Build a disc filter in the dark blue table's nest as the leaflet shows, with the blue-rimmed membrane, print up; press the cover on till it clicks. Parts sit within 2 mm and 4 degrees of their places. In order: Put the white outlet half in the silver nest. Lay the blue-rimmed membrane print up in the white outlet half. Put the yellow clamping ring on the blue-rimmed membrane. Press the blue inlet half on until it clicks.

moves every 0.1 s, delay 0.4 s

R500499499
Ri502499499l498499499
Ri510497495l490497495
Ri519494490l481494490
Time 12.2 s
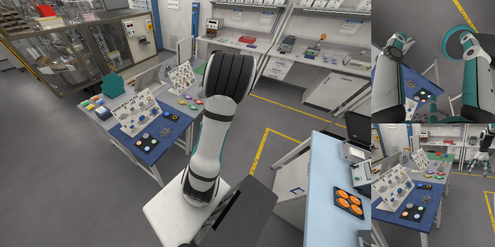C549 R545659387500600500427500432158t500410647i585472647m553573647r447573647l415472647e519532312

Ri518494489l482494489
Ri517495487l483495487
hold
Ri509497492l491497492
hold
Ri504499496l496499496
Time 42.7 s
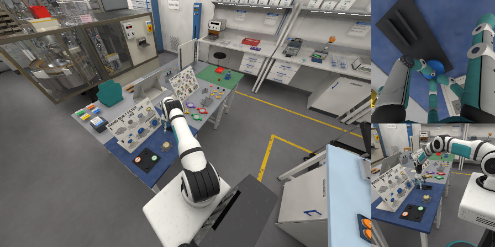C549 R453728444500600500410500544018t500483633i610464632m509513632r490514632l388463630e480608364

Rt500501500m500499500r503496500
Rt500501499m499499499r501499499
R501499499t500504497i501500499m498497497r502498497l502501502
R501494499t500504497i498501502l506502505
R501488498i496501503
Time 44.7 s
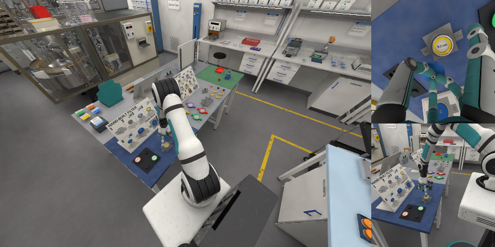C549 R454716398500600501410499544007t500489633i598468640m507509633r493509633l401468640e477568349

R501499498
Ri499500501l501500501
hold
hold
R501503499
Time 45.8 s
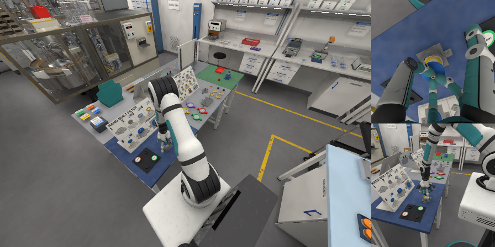C549 R454718388501600500410500544007t500489633i597468641m507509633r493509633l403468641e475566347

R501506500
R501504500
R501503500
R501505499l501500500
R501507499i499500500m497497498l502501501
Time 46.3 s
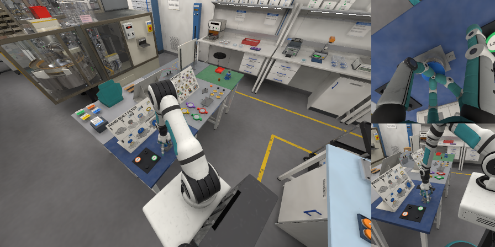C549 R454725387501600500410501544007t500489633i597468641m507509633r493509633l403468641e474570349

R501508499t500503498i498501501l503501501
R501510499i497501501l503501502
R501510499i496501502m498497499r502498499l503501502
Rt500504499i497501502
hold
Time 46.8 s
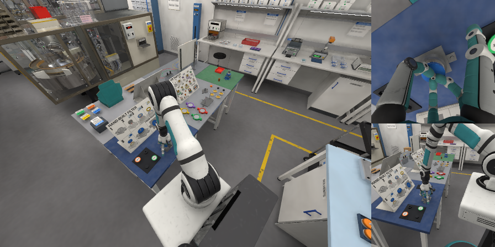C549 R454726388501600500410500544006t500490632i597468641m506509632r494509631l404469641e473571350

hold
R501503499t500502500m499499500r501499500
R501499499t500499500i501500499m500499500r500499500
R502498499m500501500r500501500
Rm501501500r499501500
Rt500499500r499501500
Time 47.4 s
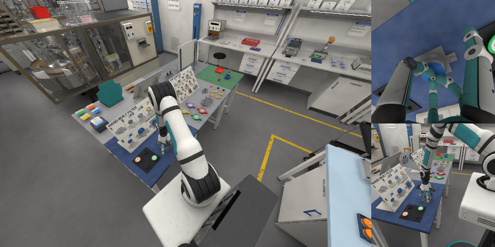C549 R453727388500600501410500544006t500489631i592470644m506509631r494508631l408470644e473571350

R501499499m501501500r499501500
Rt500494500i501499500m503504500r497505500l498499499
R500497499t500491500i510497494m506508500r495508500l489497493
R500491500t500489501i513496492m507510501r493510501l487496492
R501483500t500488501i513496491m507510501r492510501l487496491
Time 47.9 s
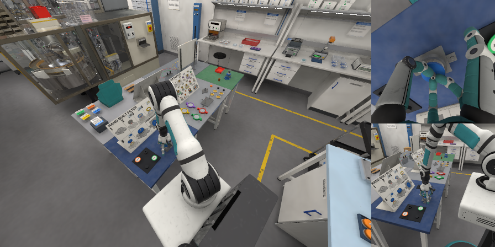C549 R454726388501600500410500544009t500487631i593470643m507510631r493509631l408470644e473571349

R502471500t500489503i510497492m507510503r492510503l490497492
R504461501t500489506i506498494m507510506r493510506l493498494
R507457503t500489510i504499496m507510510r494508509
R510461504t500490511m506509511r496506509l498499498
R510471504m504506507r496506508
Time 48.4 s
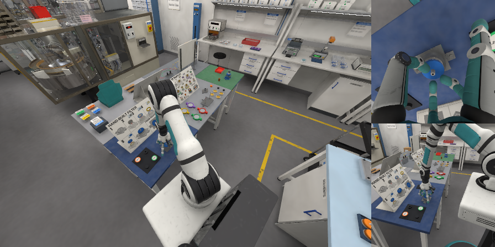C549 R454721387501600500410500544037t500473632i607465634m516521632r484521632l394465635e475565346

R508483503t500497503l499500499
R504493502
Rl499500499
hold
hold
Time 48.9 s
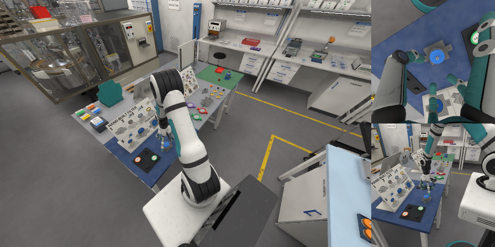C549 R457703389500600501410500544067t500458645i612464630m525534645r476532643l388464630e481554340

hold
hold
hold
hold
hold
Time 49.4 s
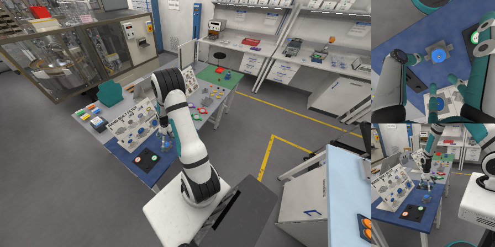C549 R458701390501600500410500544070t500457646i612464630m525535645r475534645l387464629e482553339

hold
hold
hold
hold
hold
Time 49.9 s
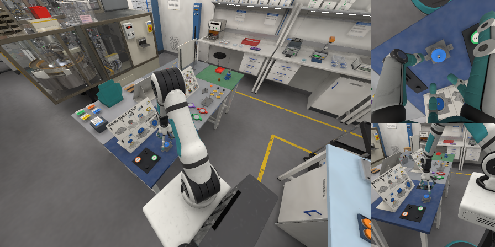C549 R458701390501600500410500544070t500457646i612464630m525535645r475534645l387464629e482553339

done
